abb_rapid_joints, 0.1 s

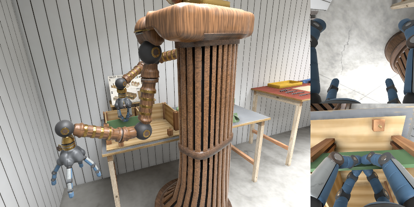R joints -11 84 -109 94 81 -72 87, 433 270 188, 1 0 -100, 93 37 1, 8, tips 0 -14 176, 12 -3 176, -2 14 177, -13 3 177. L joints 84 6 -4 108 1 -114 73, 160 721 78, 0 0 -100, 89 -45 0, 195, tips 0 110 179, 110 0 179, 0 -110 179, -110 0 179. Torso joints 457. Base. Camera -696 828 683, 76 -58 -30, -62 -78 -7
T_ROB_R: MoveAbsJ [-11.4,83.6,-109.4,94.2,80.9,-71.7,86.9], vmax, fine, tool0;
T_ROB_R: g_MoveTo 7.9;
T_ROB_R: Set_thumb [0.0,-13.9,176.5];
T_ROB_R: Set_index [11.8,-3.3,175.6];
T_ROB_R: Set_middle [-1.8,13.7,176.7];
T_ROB_R: Set_ring [-13.5,3.0,176.9];
T_ROB_L: MoveAbsJ [84.1,6.1,-3.6,107.8,0.5,-113.6,72.7], vmax, fine, tool0;
T_ROB_L: g_MoveTo 195.4;
T_ROB_L: Set_thumb [0.0,109.7,178.9];
T_ROB_L: Set_index [109.8,0.0,178.8];
T_ROB_L: Set_middle [0.0,-109.8,178.8];
T_ROB_L: Set_ring [-109.8,0.0,178.8];
Set_torso [456.7];
Set_base [0.0,0.0,0.0];

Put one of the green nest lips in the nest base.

T_ROB_R: MoveAbsJ [-11.5,83.1,-109.6,93.8,80.4,-71.4,86.9], vmax, fine, tool0;
T_ROB_R: g_MoveTo 0.0;
T_ROB_R: Set_thumb [-8.0,14.1,156.5];
T_ROB_R: Set_index [-18.8,19.8,150.1];
T_ROB_R: Set_middle [18.1,-25.4,141.8];
T_ROB_R: Set_ring [26.0,-18.3,142.0];
Set_base [0.0,0.1,0.0];
